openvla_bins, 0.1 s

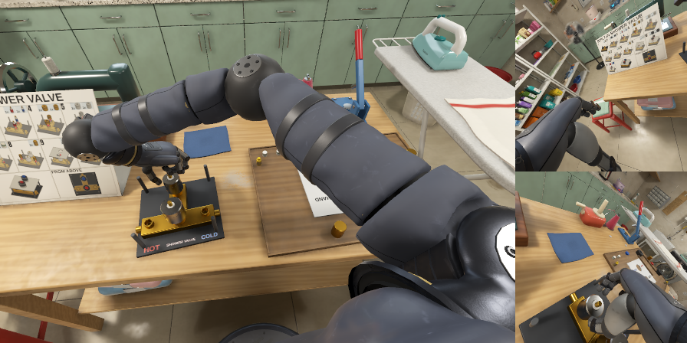R -231 7 622, 0 64 77, 74 -52 43, 48, tips 15 15 124, 23 78 125, 6 78 126, -10 40 66, -22 39 59. L -524 258 149, 0 64 76, 65 58 -49, 96, tips 15 12 123, 21 -106 124, 4 -106 125, -13 -107 122, -28 -104 102. Base. Head -30 50. Camera 593, 0 -64 -77

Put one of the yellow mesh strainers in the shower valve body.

129 123 122 128 120 118 91 128 131 128 128 125 128 128 126 128 128 128 128 128 128 128 128 128 128 128 128 128 255 128 128 128 128 128 128 128 128 128 128 128 128 128 128 128 128 128 128 128 128
